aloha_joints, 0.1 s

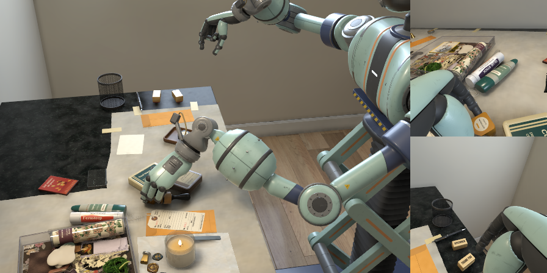R joints 59 71 -31 131 54 -102 97, 498 -360 204, 35 22 -91, 65 -75 7, 22, tips 15 21 125, 15 73 126, 6 43 74, -10 40 66. L joints 54 10 -41 80 4 -91 88, 716 108 20, 31 -25 -92, -68 -74 -3, 18, tips 15 -23 124, 15 -70 125, 6 -43 74, -10 -40 66. Torso joints 332. Camera 717 1107 822, -12 -83 -54, -99 14 -1
[0.941, 0.178, -0.708, 1.404, 0.065, -1.591, 1.530, 0.19, 0.015, -0.023, 0.124, 0.015, -0.070, 0.125, 0.006, -0.043, 0.074, -0.010, -0.040, 0.066, 1.022, 1.235, -0.539, 2.280, 0.942, -1.780, 1.686, 0.23, 0.015, 0.021, 0.125, 0.015, 0.073, 0.126, 0.006, 0.043, 0.074, -0.010, 0.040, 0.066, 0.332]

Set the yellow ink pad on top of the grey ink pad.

[0.939, 0.179, -0.707, 1.406, 0.064, -1.590, 1.531, 0.01, 0.016, -0.035, 0.122, 0.016, -0.058, 0.123, 0.006, -0.043, 0.072, -0.010, -0.040, 0.064, 1.022, 1.235, -0.539, 2.280, 0.943, -1.780, 1.686, 0.23, 0.015, 0.021, 0.124, 0.015, 0.072, 0.126, 0.006, 0.043, 0.074, -0.010, 0.040, 0.066, 0.332]
